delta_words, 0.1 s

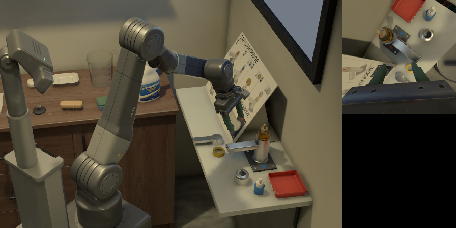R 241 1153 1546, 32 95 2, -58 21 -79, 63. Base. Camera 2183, 1 59 81, 100 -1 0

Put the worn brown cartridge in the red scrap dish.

R right 32 up 16 near 12 tipnear 7 ccw 18 tipright 13 close 15 B500500500
